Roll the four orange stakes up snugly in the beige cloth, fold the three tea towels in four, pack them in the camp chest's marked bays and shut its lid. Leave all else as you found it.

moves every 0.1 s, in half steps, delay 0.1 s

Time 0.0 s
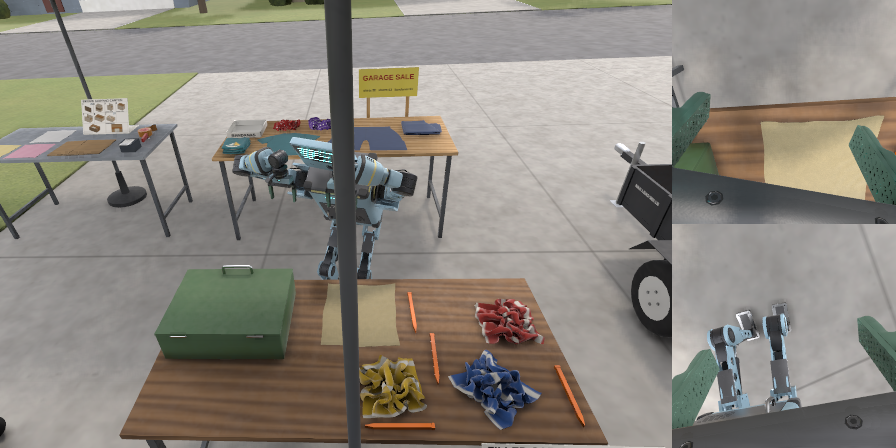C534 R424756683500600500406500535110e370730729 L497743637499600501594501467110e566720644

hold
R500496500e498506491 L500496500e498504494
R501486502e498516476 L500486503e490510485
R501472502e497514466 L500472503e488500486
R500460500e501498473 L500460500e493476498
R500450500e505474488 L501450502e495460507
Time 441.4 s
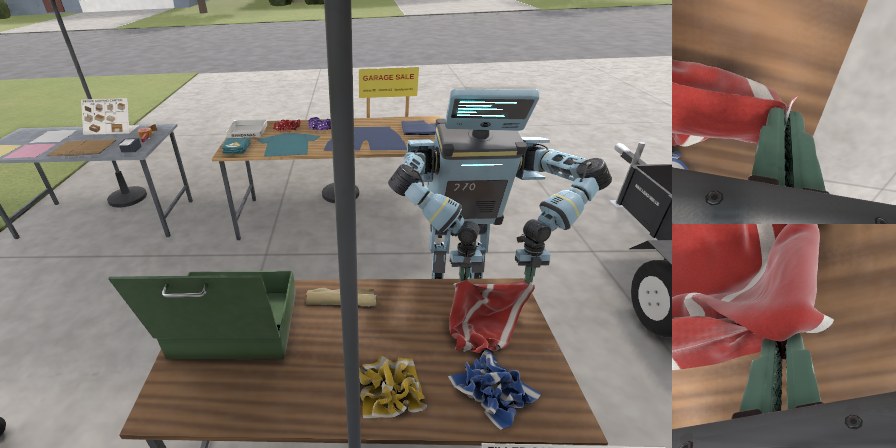C534 R612783552499599488400500505006e557692597 L674783550500599488600500495002e734693589

R503558558508500501500e486542499 L503558556510500499500
R501558557507500499500e484548500 L504560557507500499500e509538498
R499558554507500499500 L503558556506500500500e514548498
R503556553506500500500 L503556553506500500500e510544499
R503558556506500500500e491548502 L503558553507500499500
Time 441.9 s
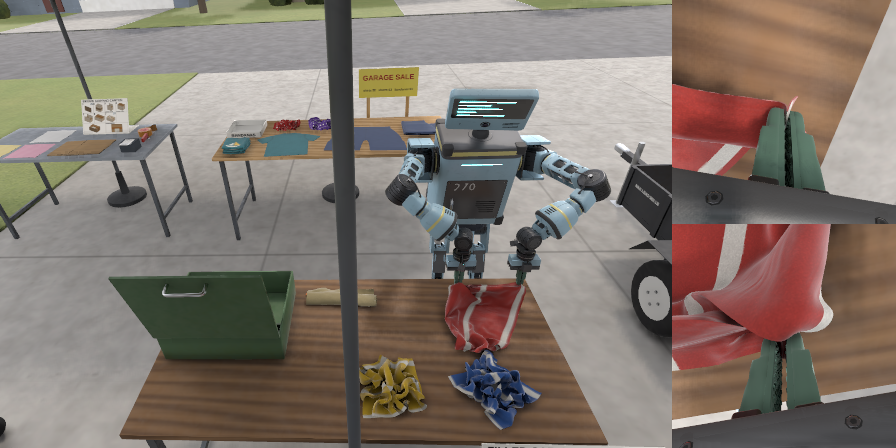C534 R612800567500600495400500505006e555702596 L675799566500600495600500495002e736703588

R502554554506500500500e485554505 L503556553e504544502
R499552551506502500500 L502554554504500499500e511554504
R501548547504502499500 L503548550504500499500e508548503
R503534540 L504534539503500500500e503528503
R502524533 L500524531e498516501
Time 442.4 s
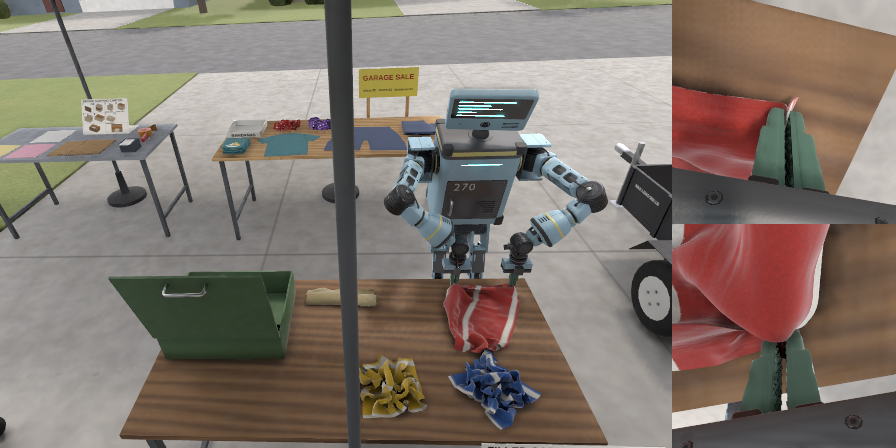C534 R613813580500600499400500505006e554712597 L676812578501600500600499495002e738713589

R500516521 L501516523
R500512516e494518505 L502512517
R499506508e491516505
hold
L500500500
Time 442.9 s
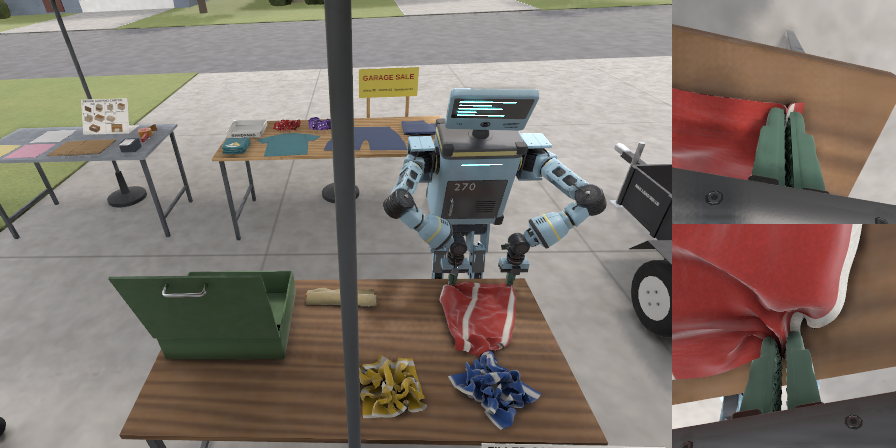C534 R613817586500600500400500505006e553717598 L676816584500600500600500495002e738716589

hold
hold
hold
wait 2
R500502500 L500502500
R500506500 L500506500
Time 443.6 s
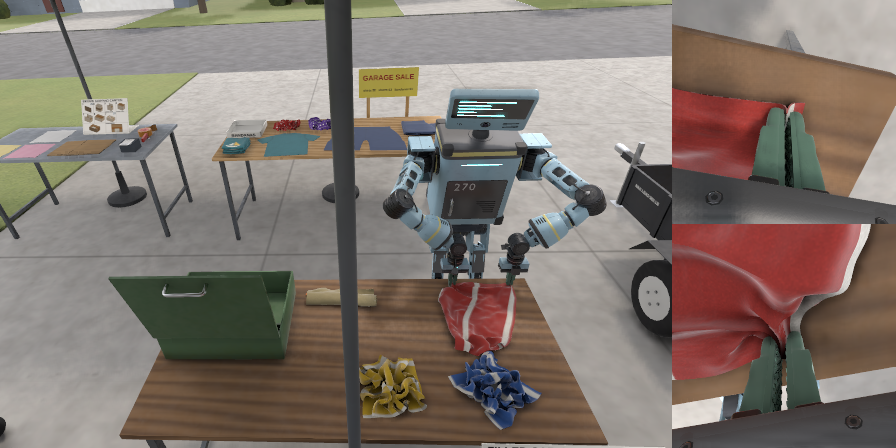C534 R613817586500600500400500505006e553717598 L676816584500600500600500495002e738716589

R500508500 L502508499
R500508500 L502508499
R500500500 L500500500
hold
hold
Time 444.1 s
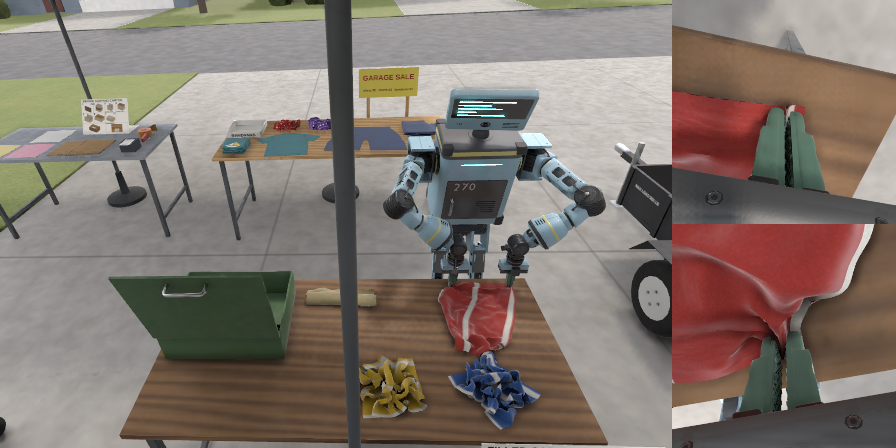C534 R614818586500600500400500505006e553717598 L676817584500600500600500495002e737717589

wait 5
R498502501 L501502502
R498504501 L501504502
L500506500
hold
hold
R499504498501500502540 L502502499500500500540
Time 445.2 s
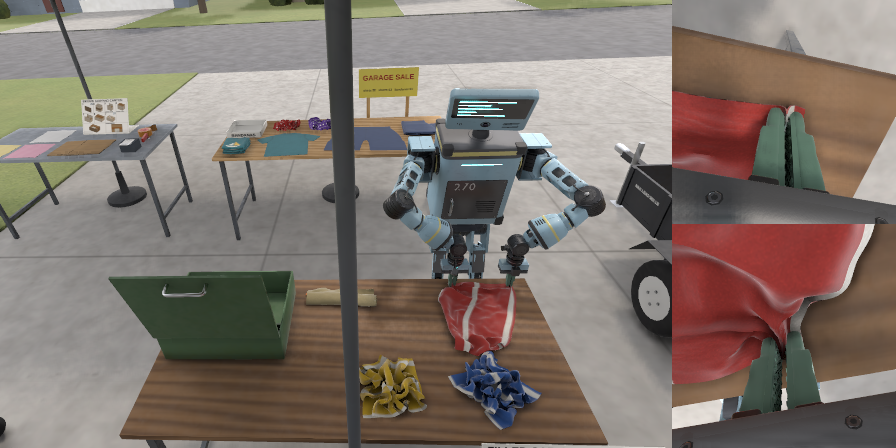C534 R613818586500600499400500505006e553717598 L676818584500600500600500495002e737717589

R492504499 L507502499500500500540
R483502502 L517502498500500500540
R477502501 L523502499500500500527
R474502501 L524502500
R482502500 L518504500
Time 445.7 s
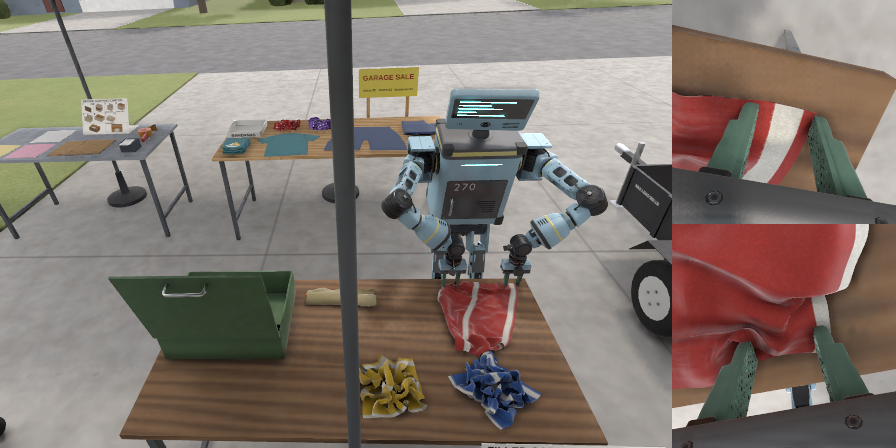C534 R610818586500600500400500505046e550717599 L680818584500600500600500495046e741717590

R492502499
R497502500
hold
hold
R498496501 L503496500
R498488501 L503488500e510504505
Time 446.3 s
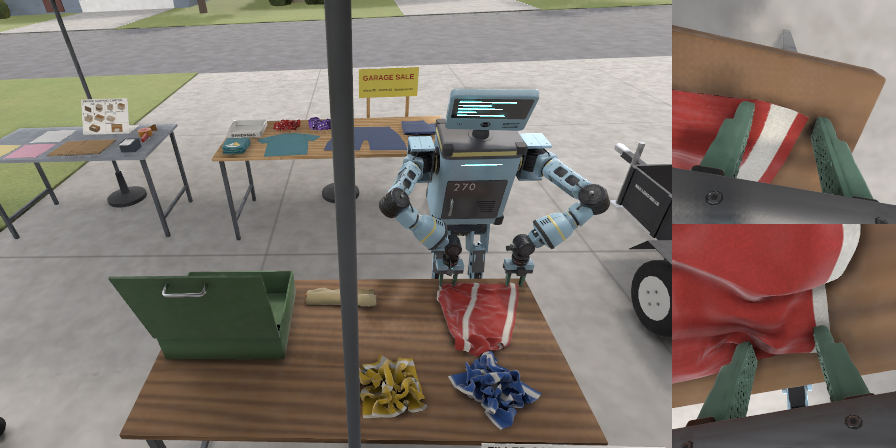C534 R608818586500600500400500505046e549716600 L682818584500600500600500495046e742716591

R500476497 L500478500e516506507
R502464496 L499466498e515494505
R505446490 L493446492
R508426485 L490426485
R508418482 L489416481
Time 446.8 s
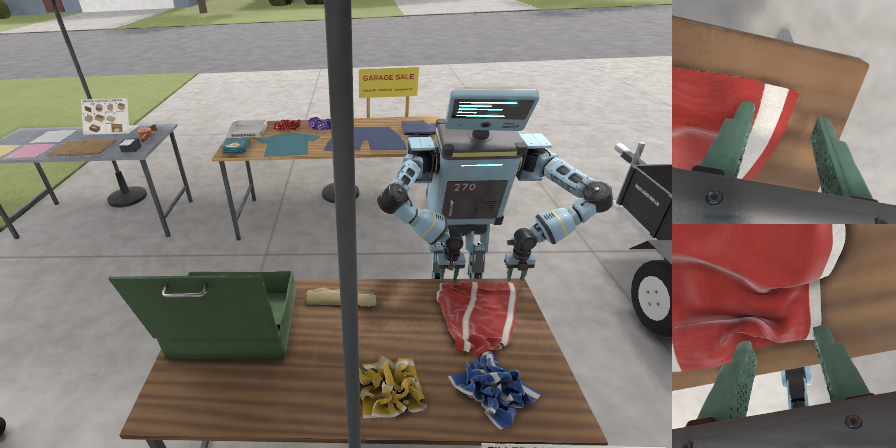C534 R609808585500600500400500505046e547711600 L681808583500600500600500495046e746714592

R510414481 L489414481
R510414481e498446504 L487412482
R510414481e500446506 L487412482
R510414481e501452507 L489412481
R512414480e501456507 L487412479
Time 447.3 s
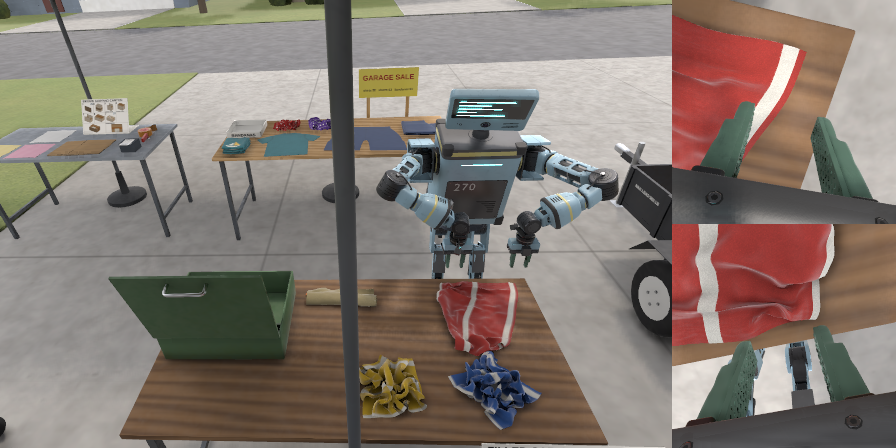C534 R612781579500600500400500505046e546695602 L677781577500600500600500495046e747698593

R512414480e502456509 L486412480
R510414481e504458507 L487414482502498499500
R509412479500498500500e505458509 L489412481
R510420481e508464506 L490418482
R510430484 L490428485
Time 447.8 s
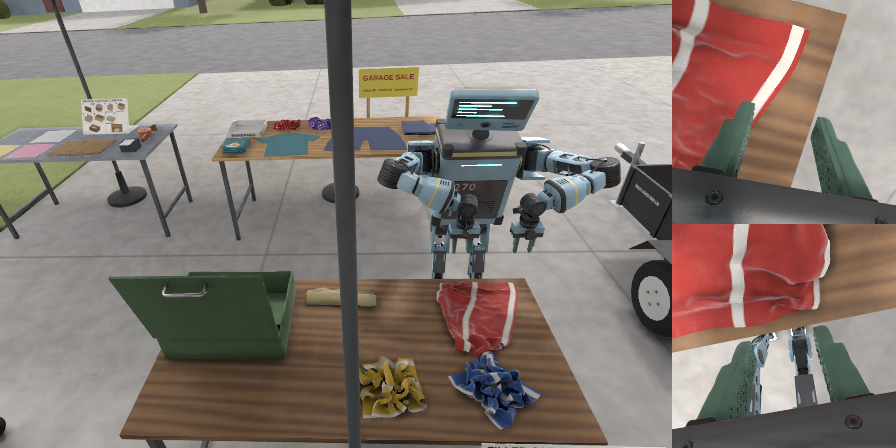C534 R615758573500600500400500504046e547683604 L674757572501600500600499495046e745687594

R507452489 L494452490
R502476493 L496476493
R500492497
hold
hold
hold
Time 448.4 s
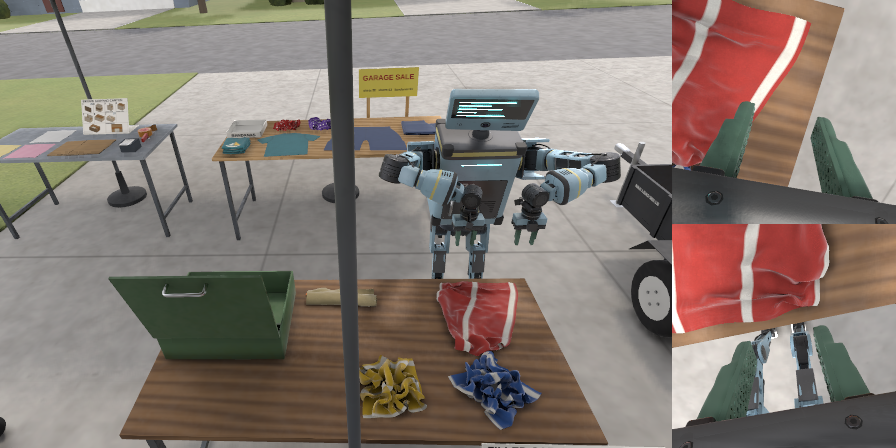C534 R615751572500600500400500504046e548681605 L673751570501600500600499495046e744684594

hold
hold
L498502501
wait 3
R497520503500516500497 L503520503500486500497
R492540507500532500500 L508540506500470500500e503508500
R492548509500538500500 L509548508500462500500
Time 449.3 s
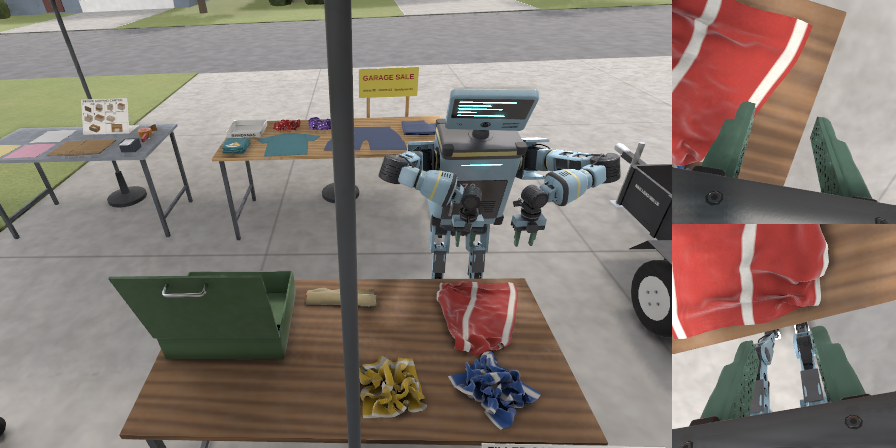C534 R615756573500600500401500516043e547682604 L674756571501600501600499506043e745685594

R494544508500538500500 L507544508498462501500
R492550509500538500500 L508548509498462501500
R491548508500538500500 L509546508500462500500
R491546508500538500500 L508544506500462500500
R492546509500538500500e499512496 L507548508499464498500
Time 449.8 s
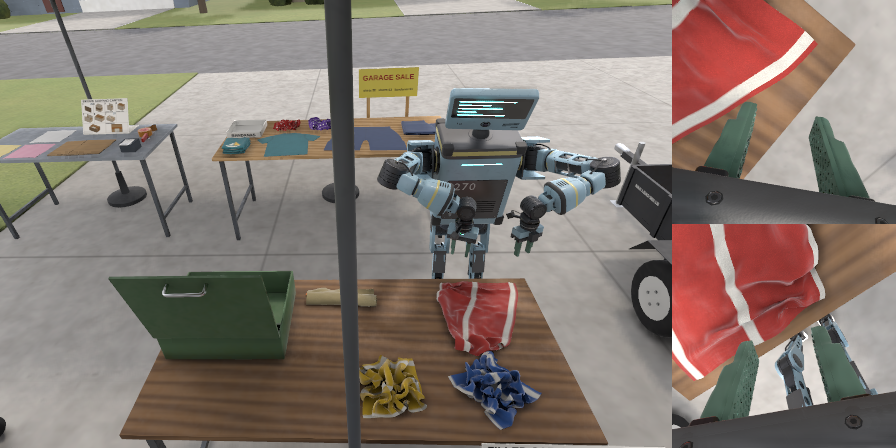C534 R612768575500600500413500550043e546687603 L676768573501600501591499541043e746690594

R492546509500538500500 L507546508498464501500e499514496
R492544509500536500500 L508546509498462501500
R492544509500538500500 L509544508498462501500
R492548509500538500500 L508548509500464500500
R492548509500538500500 L507546508500464500500
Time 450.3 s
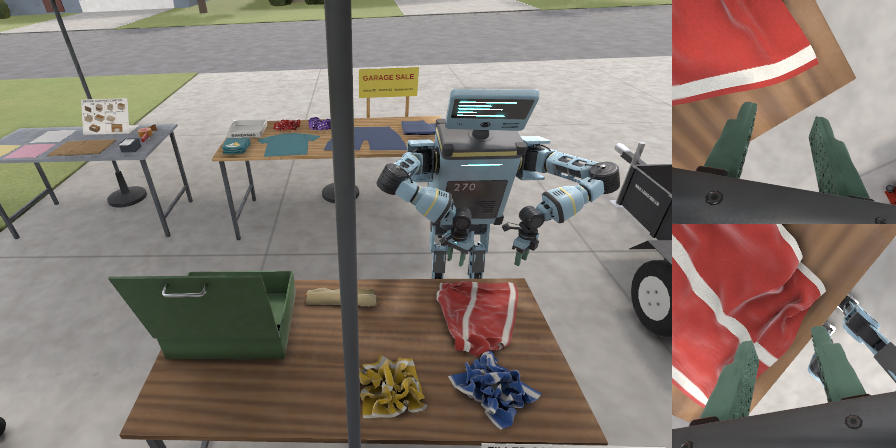C534 R610781578500600500436500577043e546692602 L678781576500600500571499570043e746695593

R494546508500538500500 L507546508500462500500
R492546509500538500500 L509546508500462500500
R491546508500538500500 L509546508498462501500
R491546508500538500500e502522496 L507546508498462501500
R494546508500536500500 L507546508500464500500
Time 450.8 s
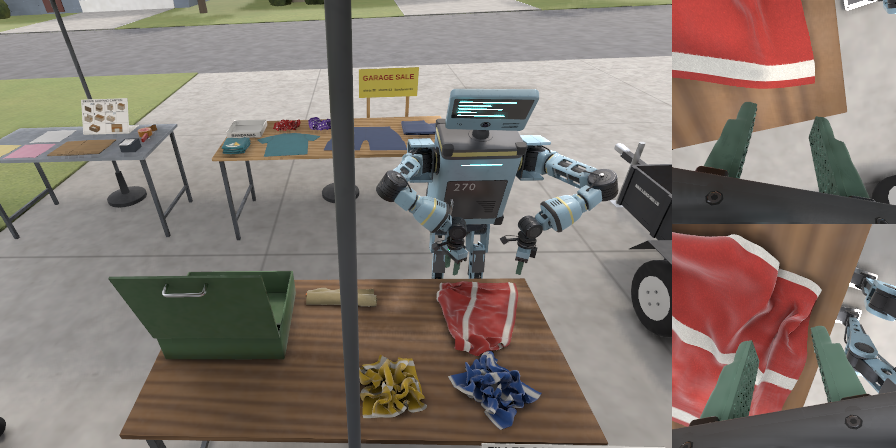C534 R608792580500600500464500593043e546698601 L680792578500600500545500589043e746702592

R494546508500536500500 L508548509500464500500
R492546509500538500500 L508546509499462498500e497524500
R492546509500538500500 L507546508497462500500e497524500
R494542508500534500500e487550506 L505542506498466501500e500526500
R497528505500522500500e485544507 L505528506500480500500
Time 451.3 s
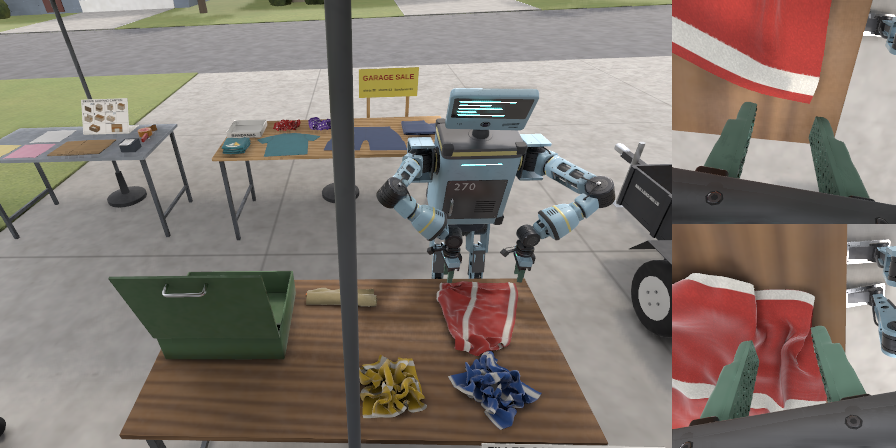C534 R606806582500600501501499600043e546709601 L682806580500600500509500600043e746711592

L503508500500492500500
R499498498
hold
hold
hold
L500498500
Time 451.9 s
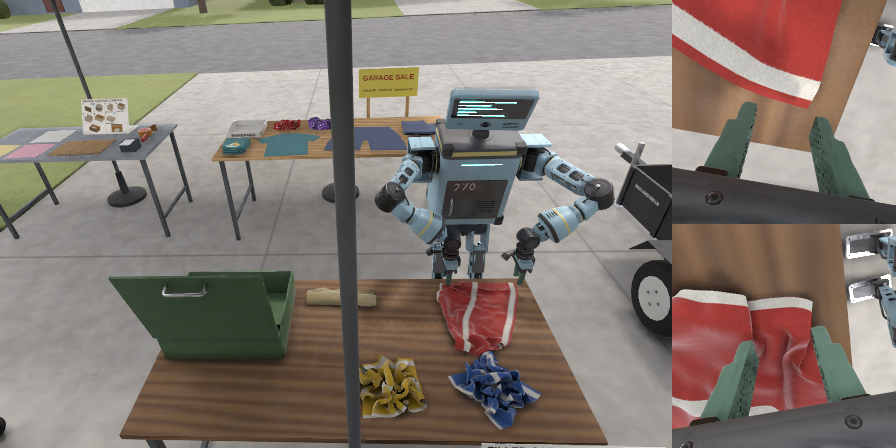C534 R606807582500600500505500600043e545711602 L682807580500600500505500600043e746711592

L500498500
hold
hold
R494504487 L497504500
R488506471 L497510500
R479510454 L496518501
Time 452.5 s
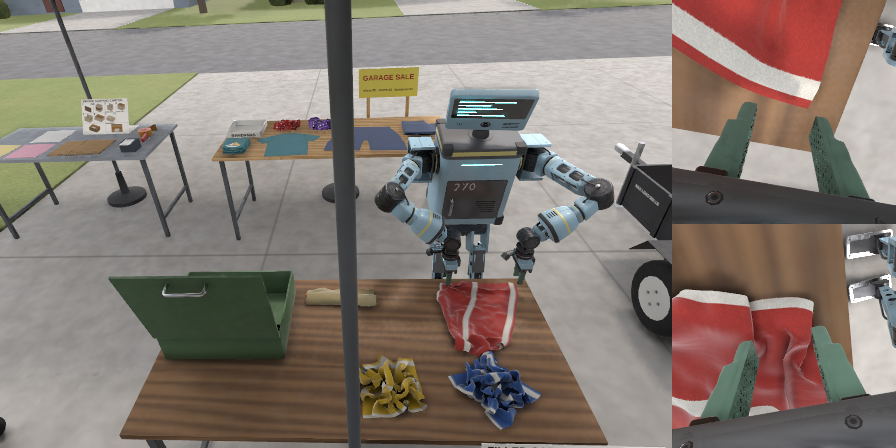C534 R605808581500600500505500600043e545711602 L682807580500600500505500600043e746711592

R476514444 L496524501
R473516441 L496526501
R477518446 L498524501498500501500
R485522461 L498522501
R493528477 L500520500
